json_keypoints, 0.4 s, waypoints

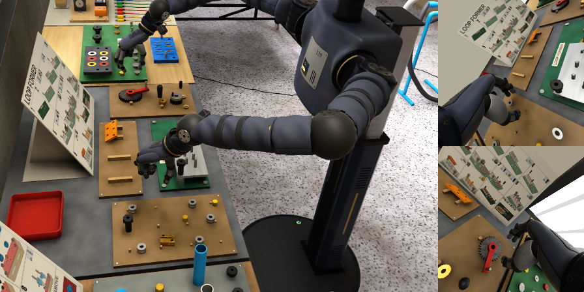R 621 -367 112, 0 0 -100, 99 16 0, 42, tips 15 18 124, 24 75 125, 6 75 125, -10 40 66, -21 39 60. L 593 210 102, -1 0 -100, -79 61 0, 39, tips 15 -20 124, 24 -74 126, 7 -74 125, -10 -40 66, -21 -39 60. Base. Camera 685 1108 890, -21 -77 -60, -97 21 8
{"right": {"points": [620.2, -366.7, 232.4, 590.2, -371.6, 112.3, 651.1, -361.8, 112.5], "thumb": [15.1, 18.4, 124.0], "index": [23.7, 74.9, 125.0], "middle": [6.1, 75.3, 124.8], "ring": [-9.9, 40.3, 66.1], "little": [-21.4, 39.0, 60.0]}, "left": {"points": [593.8, 210.7, 222.4, 569.9, 228.3, 102.5, 616.4, 192.2, 102.4], "thumb": [15.1, -19.9, 124.5], "index": [24.3, -73.8, 125.9], "middle": [6.6, -73.6, 125.3], "ring": [-10.3, -40.2, 65.6], "little": [-21.4, -38.7, 59.5]}, "base": [0.0, 0.0, 0.000]}

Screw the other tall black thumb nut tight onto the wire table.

{"right": {"points": [620.1, -367.1, 232.4, 590.2, -371.9, 112.2, 650.8, -362.2, 112.5], "index": [23.7, 75.1, 125.0], "middle": [6.0, 75.5, 124.8], "ring": [-10.0, 40.6, 65.4], "little": [-21.2, 39.0, 60.1]}, "left": {"points": [666.6, 286.0, 208.3, 639.3, 297.4, 88.3, 693.8, 274.9, 88.3], "thumb": [15.8, -19.8, 124.5], "index": [25.0, -74.4, 125.8], "middle": [6.1, -73.2, 125.8], "ring": [-10.3, -40.1, 65.6], "little": [-21.0, -38.6, 58.9]}, "base": [-0.1, 0.0, -0.001]}
